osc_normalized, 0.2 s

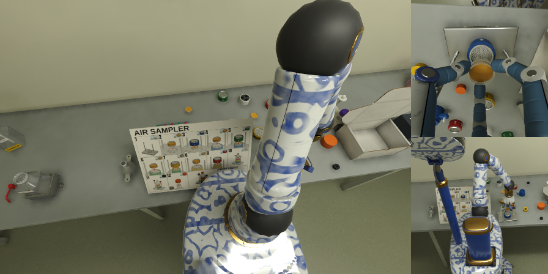R 265 -197 107, 0 0 -100, 43 90 0, 34, tips 0 -22 146, 23 14 146, -22 13 146. Base. Head -6 60. Camera 7 143 781, 50 -5 -87, -10 -99 0

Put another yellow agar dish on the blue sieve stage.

[0.000, 0.002, -0.078, 0.000, 0.000, 0.000, 0.73, 0.000, 0.000, 0.000, 0.000, 0.000, 0.000, 0.000, 0.000, 0.000, 0.000, 0.000, 0.000, 0.000, 0.000]
